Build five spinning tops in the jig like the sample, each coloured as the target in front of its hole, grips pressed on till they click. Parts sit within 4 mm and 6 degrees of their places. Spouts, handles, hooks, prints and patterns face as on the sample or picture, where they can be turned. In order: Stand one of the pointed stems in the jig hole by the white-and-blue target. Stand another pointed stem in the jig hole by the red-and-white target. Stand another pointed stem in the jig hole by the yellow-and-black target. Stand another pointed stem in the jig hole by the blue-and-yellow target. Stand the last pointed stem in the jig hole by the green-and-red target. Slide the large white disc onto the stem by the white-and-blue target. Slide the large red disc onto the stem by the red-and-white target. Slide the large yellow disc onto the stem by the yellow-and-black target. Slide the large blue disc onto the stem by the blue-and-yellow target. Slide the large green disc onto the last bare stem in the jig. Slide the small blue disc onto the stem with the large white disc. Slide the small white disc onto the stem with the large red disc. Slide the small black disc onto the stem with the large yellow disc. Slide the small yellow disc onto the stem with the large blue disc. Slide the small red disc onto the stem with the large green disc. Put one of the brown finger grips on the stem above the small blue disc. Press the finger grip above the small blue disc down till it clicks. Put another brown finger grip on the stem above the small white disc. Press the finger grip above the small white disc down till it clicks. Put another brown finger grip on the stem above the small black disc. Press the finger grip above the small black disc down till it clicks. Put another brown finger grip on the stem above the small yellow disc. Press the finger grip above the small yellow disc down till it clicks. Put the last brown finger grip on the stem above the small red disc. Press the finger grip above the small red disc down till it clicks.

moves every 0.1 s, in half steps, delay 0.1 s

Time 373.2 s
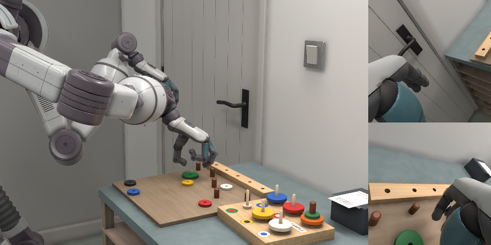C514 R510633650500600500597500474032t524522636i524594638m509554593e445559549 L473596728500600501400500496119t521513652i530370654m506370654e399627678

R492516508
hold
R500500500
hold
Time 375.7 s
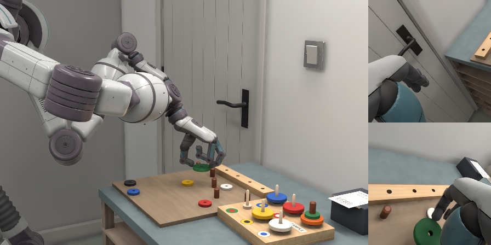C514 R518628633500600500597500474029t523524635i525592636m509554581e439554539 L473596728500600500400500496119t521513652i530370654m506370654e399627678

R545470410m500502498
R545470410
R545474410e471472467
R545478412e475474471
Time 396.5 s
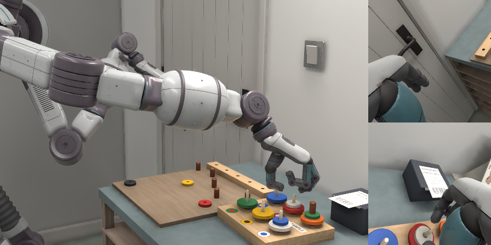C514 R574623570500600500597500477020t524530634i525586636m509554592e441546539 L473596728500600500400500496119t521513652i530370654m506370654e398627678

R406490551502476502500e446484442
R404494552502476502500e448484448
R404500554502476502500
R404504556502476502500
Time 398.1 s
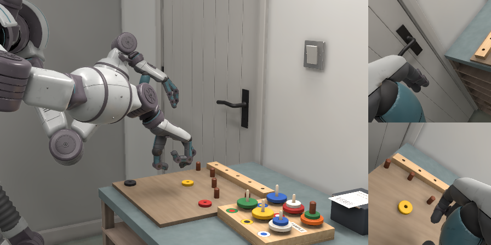C514 R493624616501600500589500545021t524530634i525586636m509554593e407543511 L473596728500600500400500496119t521513652i530370654m506370654e399627678

R408522553500476502500
R410526551500478502500
R416528549502480502500
R424534543502480502500
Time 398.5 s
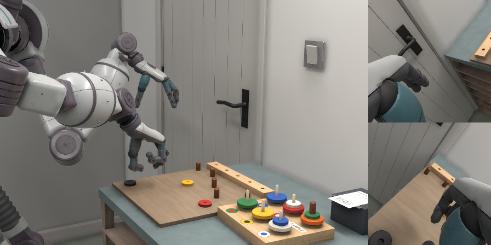C514 R473629627501600499580500560021t524530634i525586636m509554593e405545510 L473596728500600500400500496119t521513652i530370654m506370654e399627678

R449532530500486500500
R471528515500494500500
R488518508
R498506502502498502500
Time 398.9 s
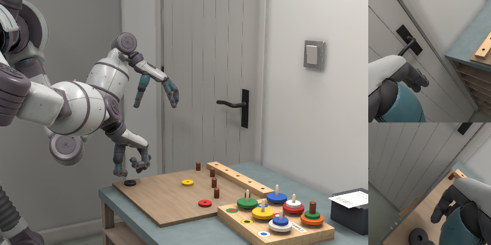C514 R461636634501600500574500568021t524530634i525586636m509554593e406550511 L473596728500600500400500496119t521513652i530370654m506370654e399627678

R500500500
R500500500500500500500
hold
hold
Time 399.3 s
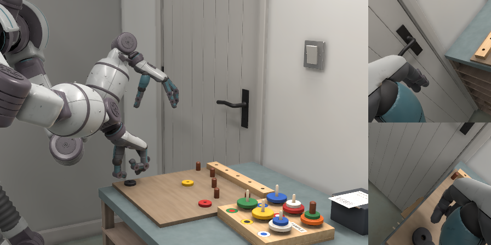C514 R461637634500600500573500568021t524530634i525586636m509554593e406550512 L473596728500600501400500496119t521513652i530370654m506370654e399627678

R498512500
R496524498500502500500
R496528498e502508504
R498522500t500502500i500498500
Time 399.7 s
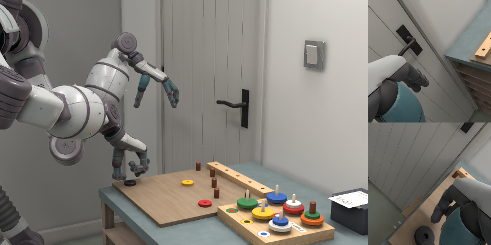C514 R461640634500600500574500568021t524530634i525586636m509554593e406552512 L473596728500600501400500496119t521513652i530370654m506370654e399627678

R500512500t500505500i500494500
R500506500500498500500
Rt500502500i500499500
Rt500501498i500498498m500500499
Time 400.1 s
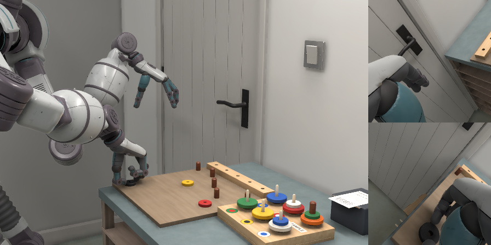C514 R460642634500600500573500568017t524531634i525583636m509554593e406552512 L473596728500600500400500496119t521513652i530370654m506370654e398627678

Rt501503498i501496498m500500497
Rt501505498i501494498m500499496
R502498500m500500496
R504486496t500506498i501494498m500500496
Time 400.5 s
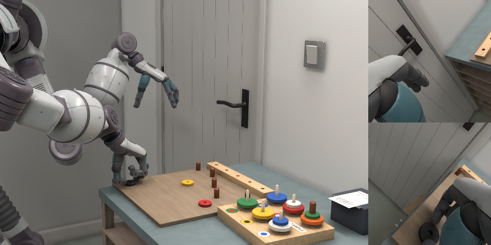C514 R460643634500600500573500568017t525531634i526583635m509554590e406552512 L473596728500600501400500496119t521513652i530370654m506370654e398627678

R510474492500504500500m500500496
R529464477500510500500m500500496
R552462460500516500500
R566464446500520500500m500500496
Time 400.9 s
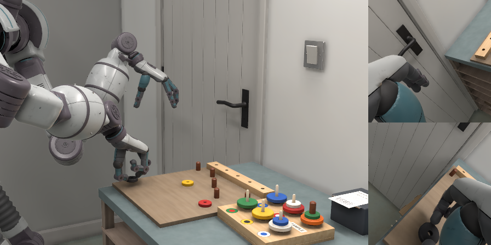C514 R464638632500600500575500566017t525532634i526583636m509554585e405550511 L473596728500600500400500496119t521513652i530370654m506370654e398627678

R574466441500522500500
R578470437500524500500m500500496
R578472437498524500500e496476494
R578474437498524500500m500501498
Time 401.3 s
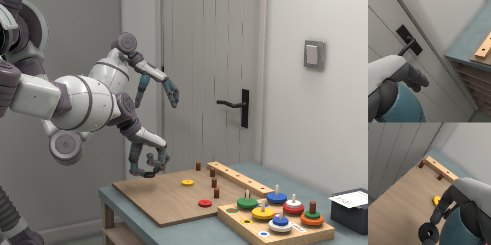C514 R479630619500600501585500552017t525532634i526583636m509554581e402545509 L473596728500600500400500496119t521513652i530370654m506370654e398627678

R578478437498524500500
R578482437500524500500
R580480437500524498500
R580480437498524498500
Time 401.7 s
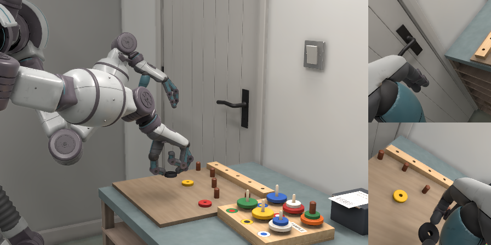C514 R496625605499600500593501536017t525532634i526583636m509555579e402542508 L473596728500600501400500496119t521513652i530370654m506370654e398627678

R578482437498524498500
R580484437498524498500e518490507
R580486437498526500500
R580486437498526500500
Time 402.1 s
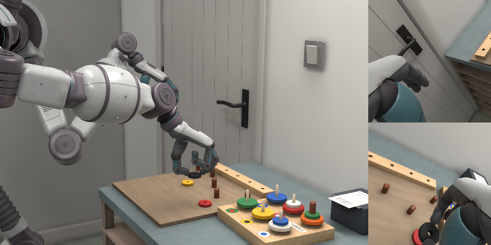C514 R514621591500600500598500519017t525532634i526583636m509555579e405540510 L473596728500600501400500496119t521513652i530370654m506370654e398627678

R580488435498524498500
R580488435498524498500
R580490435498524498500
R580494435498526498500
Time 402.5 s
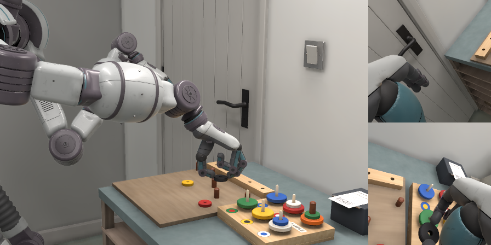C514 R531618577499600500600501500017t525532634i526583636m509555579e412540513 L473596728500600501400500496119t521513652i530370654m506370654e398627678

R580498437498526498500e541500528
R574504443498522498500e539500527
R566510448498520498500e537506527
R545518464498514498500
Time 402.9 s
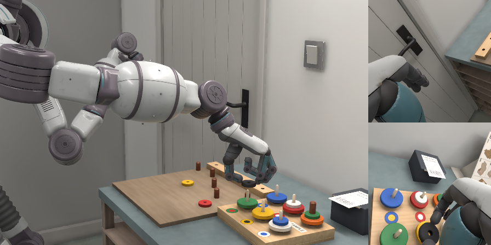C514 R549618563499600501598501481017t525532634i526583636m509555579e420540519 L473596728500600501400500496119t521513652i530370654m506370654e398626678

R527518479498508498500
R510512492
hold
hold
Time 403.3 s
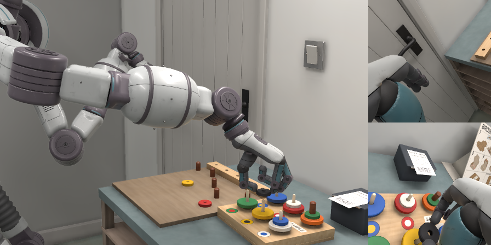C514 R555621558499600500597501474017t525532634i526583636m509555579e425542523 L473596728500600501400500496119t521513652i530370654m506370654e399627678

R500500500
R500502500
R502512500
R502520500
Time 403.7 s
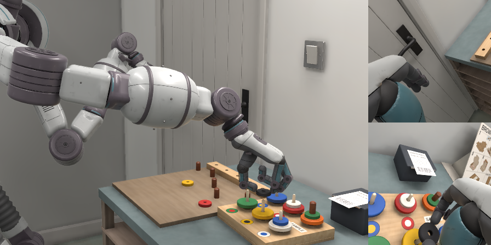C514 R555621558500600500597500474017t525532634i526583636m509555579e425542523 L473596728500600501400500496119t521513652i530370654m506370654e399627678

R500522502
R500520500
R500526500
R500532500
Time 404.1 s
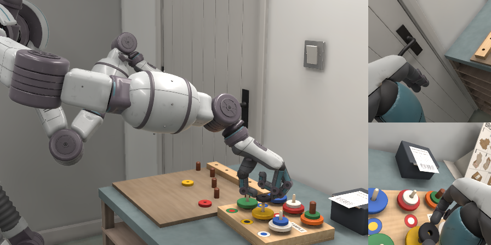C514 R556625558500600500597500474017t525532634i526583636m509555579e425544523 L473596728500600501400500496119t521513652i530370654m506370654e399627678

R500532500
R500526500t500505498i501495498
R500516500t500502499i500498499
Rt500499500i500501500
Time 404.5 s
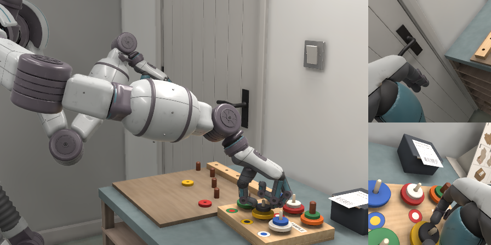C514 R556632558500600500597500474017t525532634i526583636m509555579e426547525 L473596728500600501400500496119t521513652i530370654m506370654e399627678

hold
Rt500498500i500501500
Rt500498500i500503500m500499503
Rt500499500m500500507
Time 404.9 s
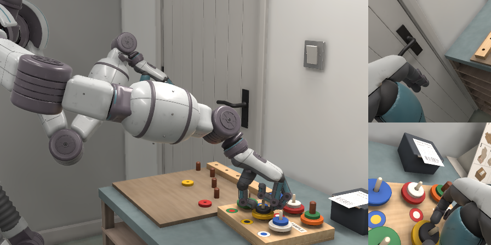C514 R556633558500600500597500474019t524531634i526584636m509555579e426547525 L473596728500600501400500496119t521513652i530370654m506370654e399627678

R500498500m500498509
R500486500m500499509
R500470502m500500507
R494452512
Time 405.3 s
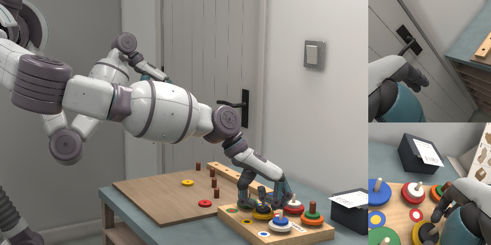C514 R556632558500600500597500474020t524529634i526587636m509553588e426547524 L473596728500600501400500496119t521513652i530370654m506370654e399627678

R483442525500496500500
R468456549500492500500
R453480572500488500500e486486487
R445496584500486502500m500500501
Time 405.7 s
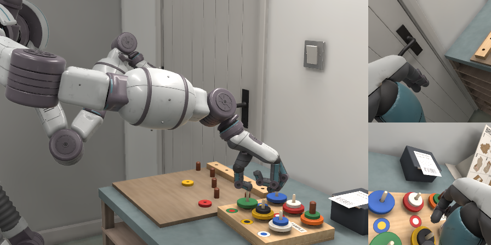C514 R552621564500600500597500477021t524529634i526587636m509554592e423543522 L473596728500600500400500496119t521513652i530370654m506370654e399627678

R445500586500486502500
R445510586502486502500
R445510586502486500500
R445510584502488500500
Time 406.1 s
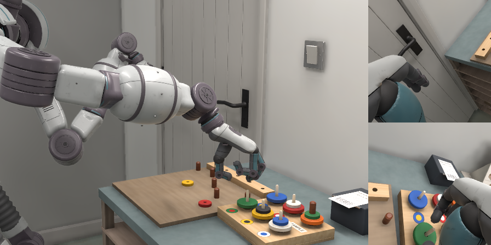C514 R540621582500600500599500488021t524529634i526587636m509554593e421543520 L473597728500600500400500496119t521513652i530370654m506370654e398627678

R445512586500486502500
R445516586500486502500e512504508
R447516584500486502500
R447518584502486502500
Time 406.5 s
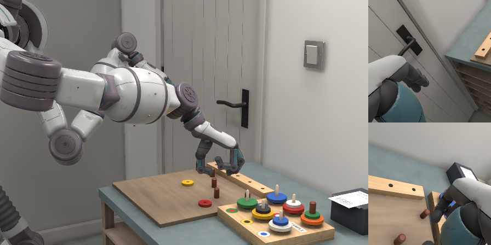C514 R528624601501600500600499498021t524529634i526587636m509554593e422545521 L473596728500600501400500496119t521513652i530370654m506370654e398627678

R445520584502488502500
R445524582500488500500
R449526582500486500500
R451532574500488502500
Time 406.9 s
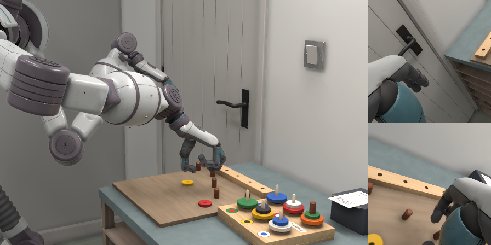C514 R516628619500600500600500507021t524529634i526587636m509554593e425548524 L473596728500600501400500496119t521513652i530370654m506370654e399627678

R458532564500490500500e519518523
R470530545502492500500
R485524525
R494516508
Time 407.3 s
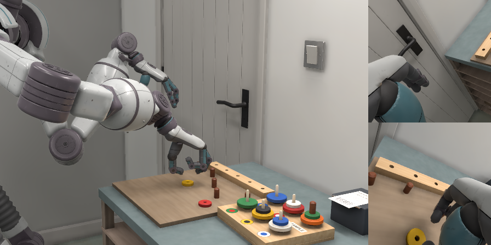C514 R507635633500600500599500515021t524529634i526587636m509554593e429553529 L473596728500600501400500496119t521513652i530370654m506370654e398626678

hold
hold
hold
R498514500
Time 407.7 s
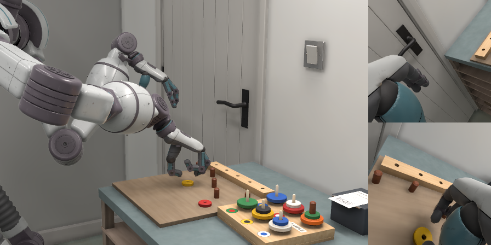C514 R506637634500600500599500515021t524529634i526587636m509554593e429554529 L473596728500600501400500496119t521513652i530370654m506370654e398626678

R498526500500502500500
R498528500
R500522500t500502500i500498500
R500514500500498500500t500505500i500495500
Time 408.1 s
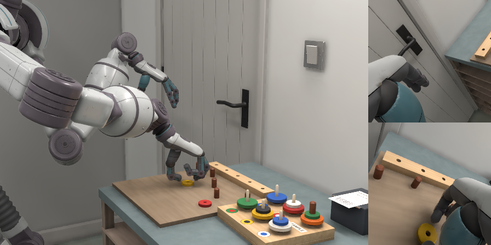C514 R506641634500600500599500515021t524529634i526587636m509554593e429556530 L473596728500600501400500496119t521513652i530370654m506370654e398627678

Ri500495500
Rt500500499i500498500
R500500500t500501499i500498499m500500499
Rt500502498i501497498m500500497
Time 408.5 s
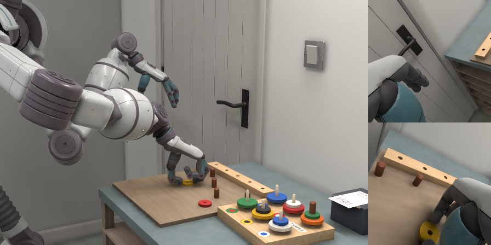C514 R506643634500600500599500515017t524532634i525584636m509554593e429557530 L473596728500600501400500496119t521513652i530370654m506370654e398626678

Rt500503499m500499496
R500498500t501505499i501496499m500500496
R502486498t500505499i500495499m500500496
R508470494i500494498m500500496
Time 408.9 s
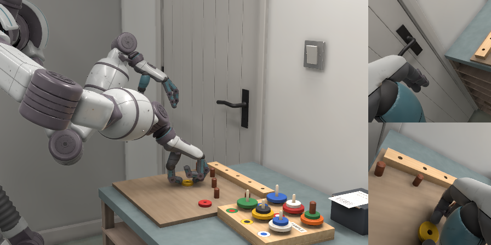C514 R506643634500600500599500515016t524532633i526583635m509554589e429557530 L473596728500600501400500496119t521513652i530370654m506370654e398627678

R529454479500504500500t500506498i501494498m500500496
R551448462500510500500m500500496
R568450448500514500500
R576458441500516500500m500500496
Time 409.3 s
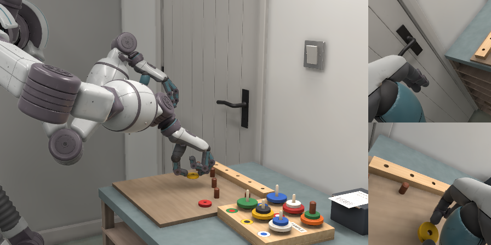C514 R512634630500600500599500512016t524532634i526583636m509554584e429552529 L473596728500600500400500496119t521513652i530370654m506370654e398626678

R580462437498516500500e508472500
R582466435498516500500e512474502
R584468435500516500500m500502498e512480506
R582474435500516500500
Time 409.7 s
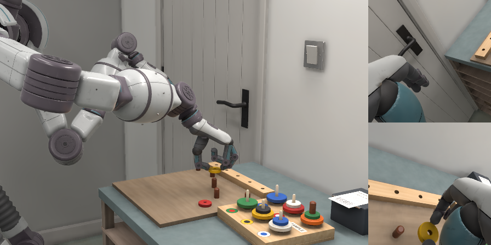C514 R529625616500600500600500500016t524532634i526583636m509554580e431547529 L473596728500600501400500496119t521513652i530370654m506370654e398627678

R584474435500516498500
R582484437498516498500
R584484437498516498500
R584486435498516498500
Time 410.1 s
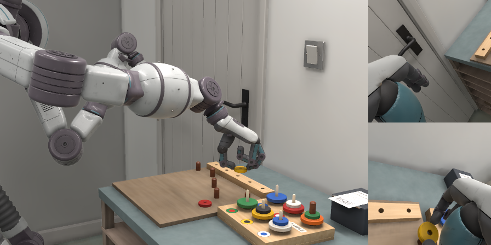C514 R547620602499600500599501488017t524532634i526583636m509556579e434545531 L473597728500600501400500496119t521513652i530370654m506370654e398627678

R580496437498516498500
R572504443498514498500
R551512462500510498500
R529518477498506498500
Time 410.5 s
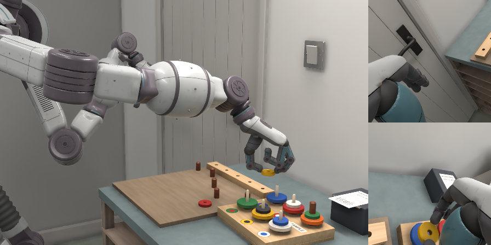C514 R565619589499600500597501477017t524532634i526583636m509556579e440545538 L473596728500600501400500496119t521513652i530370654m506370654e398627678

R510514492
R502504498
hold
hold
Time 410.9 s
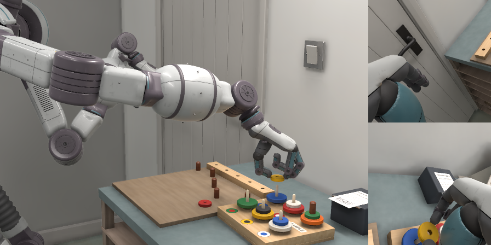C514 R569621586500600500597500474017t524532634i526583636m509556579e442546540 L473596728500600501400500496119t521513652i530370654m506370654e398626678

R500512500
R502522498
R502524498
R502520500
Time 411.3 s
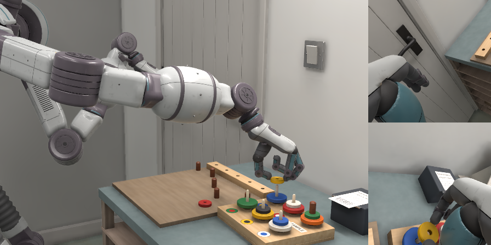C514 R569623586500600500597500474017t524532634i526583636m509556579e442547541 L473596728500600501400500496119t521513652i530370654m506370654e398626678

R500526502
R498532500
R498532500
R500526500t501505498i501495498
